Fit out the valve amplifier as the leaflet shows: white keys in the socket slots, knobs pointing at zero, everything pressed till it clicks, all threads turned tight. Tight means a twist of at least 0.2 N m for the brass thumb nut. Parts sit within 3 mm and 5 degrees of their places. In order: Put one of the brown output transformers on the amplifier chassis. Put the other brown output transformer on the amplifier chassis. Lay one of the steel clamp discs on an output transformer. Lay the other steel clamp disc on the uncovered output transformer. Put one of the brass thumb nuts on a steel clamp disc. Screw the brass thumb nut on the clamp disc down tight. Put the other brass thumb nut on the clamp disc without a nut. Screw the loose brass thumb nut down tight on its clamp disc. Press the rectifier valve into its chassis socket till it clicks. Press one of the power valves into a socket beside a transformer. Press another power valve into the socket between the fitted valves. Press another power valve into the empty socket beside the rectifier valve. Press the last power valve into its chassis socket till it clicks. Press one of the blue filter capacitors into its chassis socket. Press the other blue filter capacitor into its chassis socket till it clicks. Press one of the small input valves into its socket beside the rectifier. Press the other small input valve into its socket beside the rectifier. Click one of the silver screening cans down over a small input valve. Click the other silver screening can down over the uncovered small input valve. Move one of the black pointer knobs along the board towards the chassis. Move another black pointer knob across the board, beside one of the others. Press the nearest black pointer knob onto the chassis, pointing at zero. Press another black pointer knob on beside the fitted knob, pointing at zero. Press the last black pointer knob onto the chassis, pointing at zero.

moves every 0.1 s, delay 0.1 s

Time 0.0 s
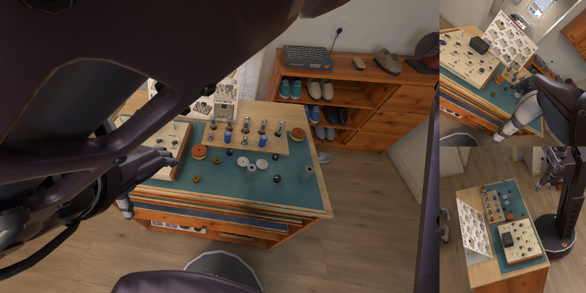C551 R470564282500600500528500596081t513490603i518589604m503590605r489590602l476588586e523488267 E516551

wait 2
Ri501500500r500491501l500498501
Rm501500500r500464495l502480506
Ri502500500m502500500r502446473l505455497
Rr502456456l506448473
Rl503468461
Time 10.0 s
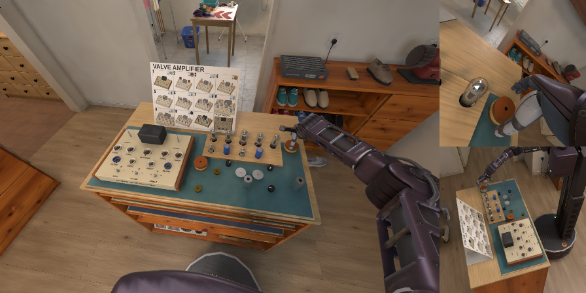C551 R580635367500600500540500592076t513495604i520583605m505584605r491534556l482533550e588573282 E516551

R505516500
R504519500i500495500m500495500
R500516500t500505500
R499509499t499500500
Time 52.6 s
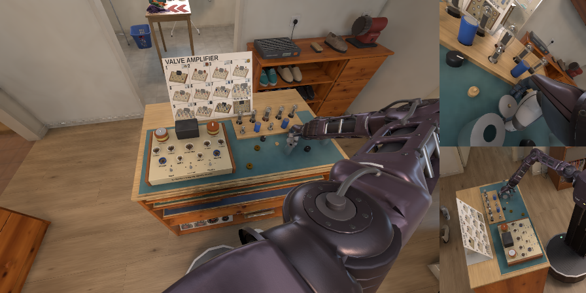C552 R585646372500600500509500600051t513507605i520571606m505571605r492534556l482533550e594554303 E465553

Rt500505500m500495500
Rt500504500i500495500m500496500
Rt500504500
Rt500502500i500500499m500499500
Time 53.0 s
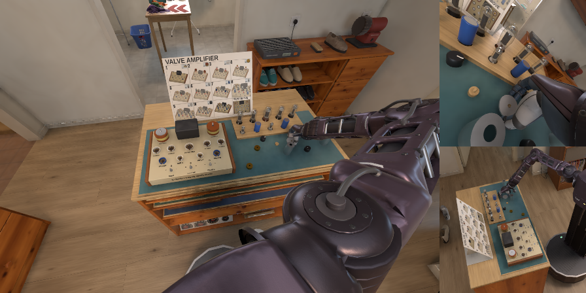C552 R585646372500600500509500600041t513512605i519566606m505565605r492534556l482533550e594554303 E465553

Rt500506499i500499499m500497499r500500498l500500498
Rt500507499l501500498
Rt500508499i500496500m500495499r500500497
Rl501500498
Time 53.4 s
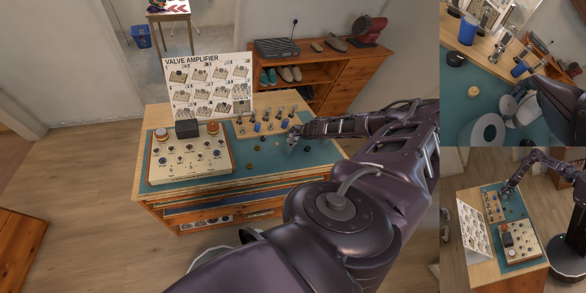C552 R585646372500600500509500600039t513514604i520566605m505565605r492534554l482533548e594554303 E465553

Rr500500498
Rr500500498l500500498
Rr500500498l500500498
R499497500
R498486500r500500498l500501498
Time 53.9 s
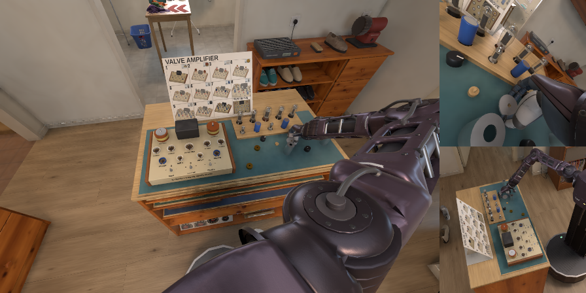C552 R585646372500600500509500600039t513513604i520565605m505564605r492534551l482533546e594554303 E465553

R496472499
R486463500500495500500
R474463501500490500500r500501499l500501499
R463473502500485500500
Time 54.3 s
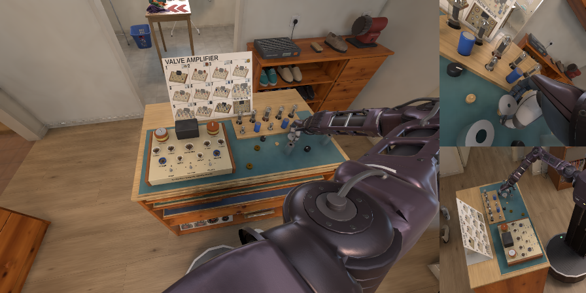C552 R581635372500600500505500600039t513513604i520565605m505564605r492534549l482534544e597549298 E465553

R456484503500482500500
R452490504500480500500
R452491504500481500500
R453491503500481500500
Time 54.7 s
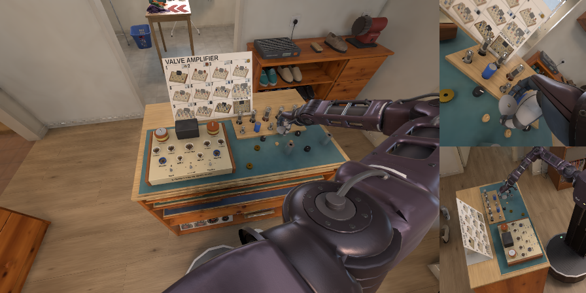C552 R564628374500600500480500598039t513513604i520565605m505564605r492535549l482535544e596550301 E465553

R453490502500481501500
R453490502500481501500
R452490503500481500500
R452491504500481500500
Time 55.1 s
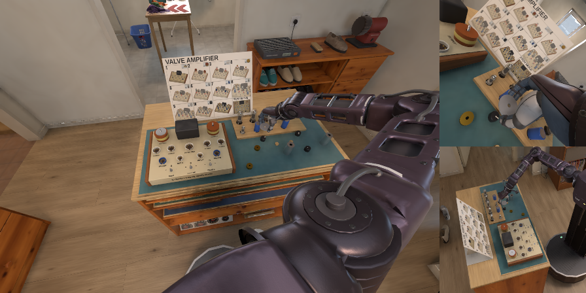C552 R545624375500600500455500589039t513513604i520565605m505564605r492535549l482535544e591553307 E465553

R453491503500480500500
R454491503500481500500
R453490503500481500500e478505522
R453490503500481500500t502508499r499501499
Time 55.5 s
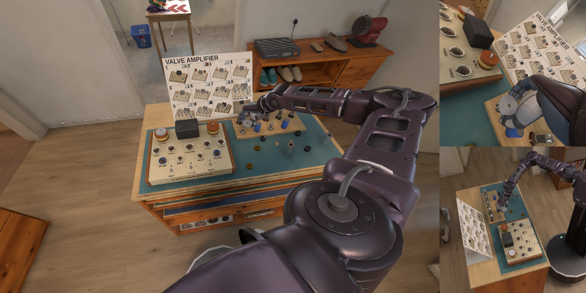C552 R526621377500600500432500573039t513513604i520565605m505564605r492535549l482535544e584556315 E465553

R453489503501481501500
R454491502500481501500
R455492502500481500500
R458495502500483500500
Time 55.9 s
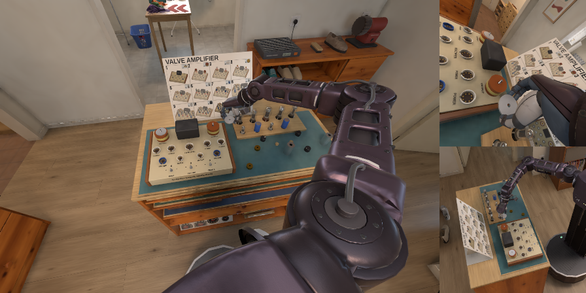C552 R507617378500600500415500552038t514513604i520565605m505564605r491536548l482535544e572558323 E465553

R463500502501485500500t499507499
R475509501501490500500
R487516500501495500500
R496513499
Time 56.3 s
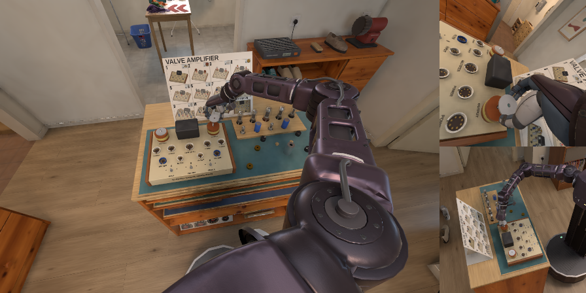C552 R495619379500600500407500536039t513513604i520565605m505564605r491536548l482535544e563561328 E465553

hold
R500500498500500500500
hold
hold
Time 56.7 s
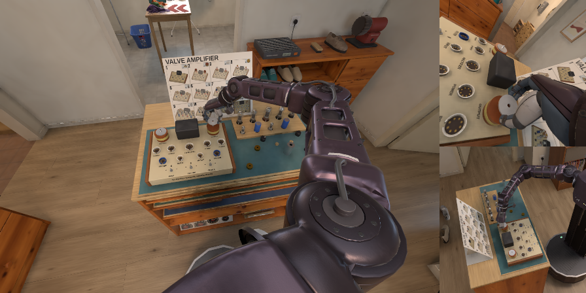C552 R494622380500600500406500535039t513513604i520565605m505564605r491536548l482535544e563562328 E465553

R499500498
R500501497
R500504497
R500507498
R499509499
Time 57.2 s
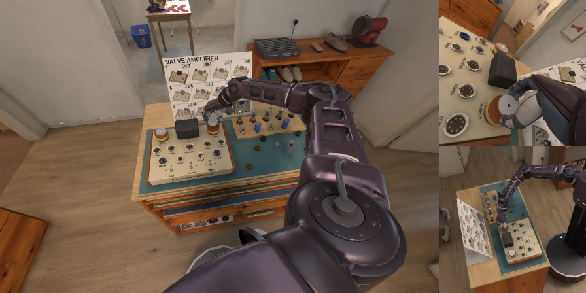C552 R494623379500600500406500535039t513513604i520565605m505564605r491536548l482535544e563563328 E465553

R499508499
R500505499
hold
hold
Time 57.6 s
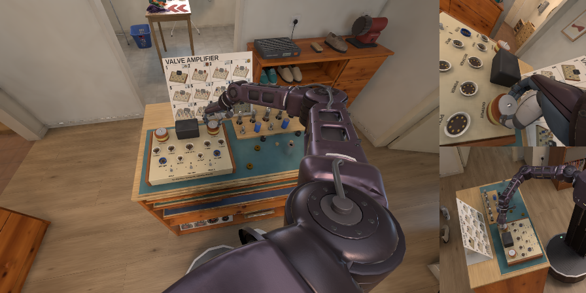C552 R494626379500600500406500535039t513513604i520565605m505564605r491536548l482535544e562564328 E465553

hold
hold
hold
R499499498
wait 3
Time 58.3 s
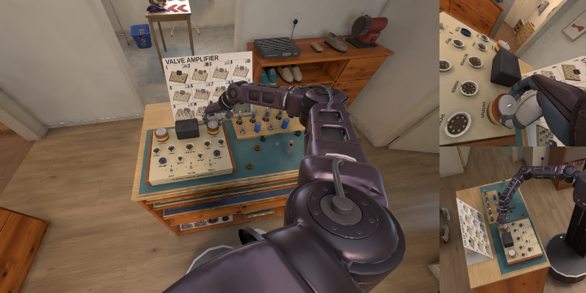C552 R494626379500600500406500535039t513513604i520565605m505564605r491536548l482535544e562564328 E465553

Rt500504500i500498500m500498500
Rt501500500i500499500m500499500
Rt500498500i500502500m500502500
Rt500496500i500505500m500504500
Rt500493500i500508500m500509500r500500501l500500501
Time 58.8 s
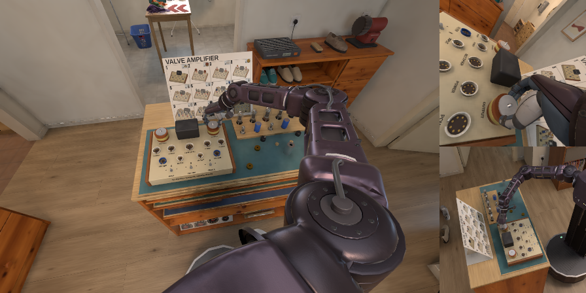C552 R494626379500600500406500535042t513512605i520566605m505565605r491536548l482535544e562564328 E465553

Ri500506500r500498503l500498502
Rt500497500m500504500l500499502
Rr501498503l501498503
Rr501499503
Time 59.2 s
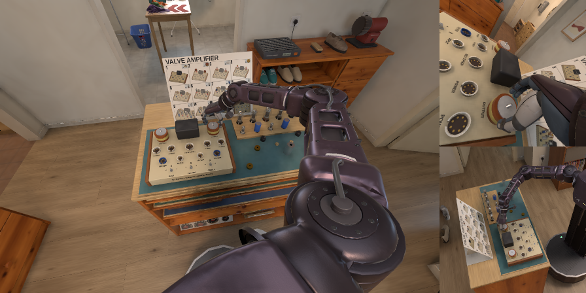C552 R494626379500600500406500535054t513506605i520573605m505573605r491534551l482534546e562564328 E465553

Rr500500502l501499503
Rr500500502
hold
Rr500500502l500500501
R500497498
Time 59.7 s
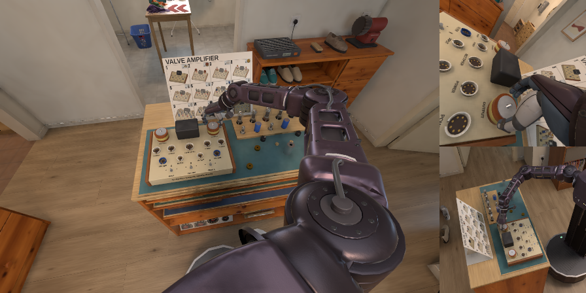C552 R494626379500600500406500535054t513506605i520573605m505573605r492533554l482532549e562564328 E465553

R500486498e504490500
R503476496500499501500t500505500i500495500m500495500l500501501
R513479485500497501500
R524491473500495500500m500495500
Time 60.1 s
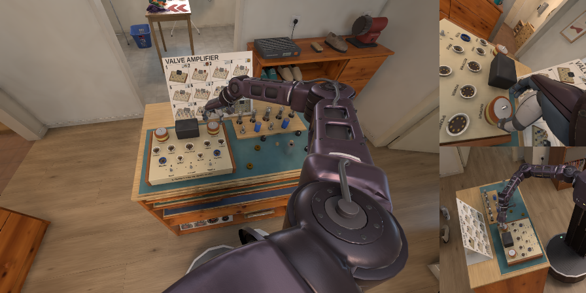C552 R496619377499600500406499534048t513509605i520569605m505569605r492533555l482533550e567560326 E465553

R532504466500494499500t500501500i500499500m500499500
R534512463500493500500t500506500i500497500m500497500r500501499l500500499
R534516462499493500500t500502500m500498500r500501500l500499500
R534517462499493500500t500504500m500497500
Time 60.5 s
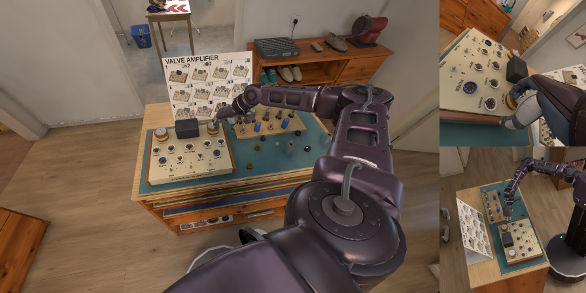C552 R510622363499600501403499525040t513513605i520566605m505566605r492534555l482533550e580558318 E465553

R534518463499493500500t500499500m500499500r500500501
R534518463500493499500
R534517463500493499500m500501500
R532516465499494500500l500501500
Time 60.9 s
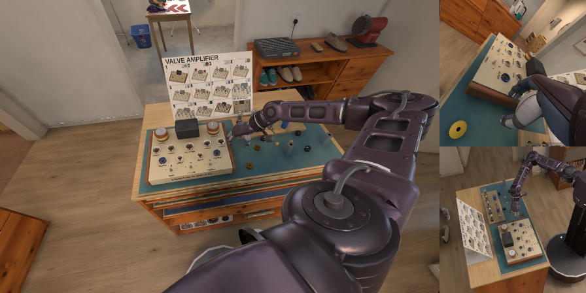C552 R524630348500600501401500516040t513513605i520565605m505565605r492534555l482532550e590554308 E465553

R527513471499495500500
R520510478499496500500
R511506487
R503502495500499499500
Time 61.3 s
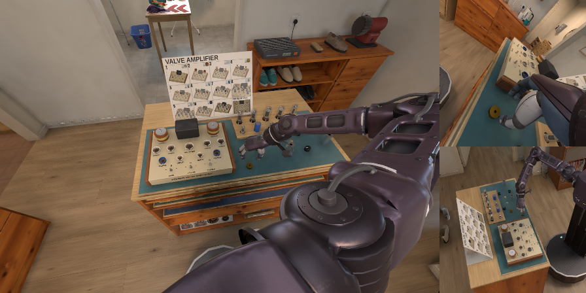C552 R532634339499600500401499510041t513513605i520565605m505566605r492534556l482533550e594551303 E465553

hold
hold
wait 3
R498500500
hold
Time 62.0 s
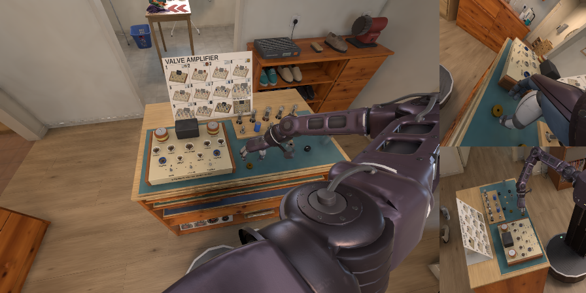C552 R533634339500600500401500510041t513513605i520565605m505566605r492534556l482533550e595551303 E465553

hold
hold
R498514499t500503500i500498500m500498500
R498527500t500511499i500495500m500495499r500500498l501500499
R499531500t500504500i500498500m500498500r499500500
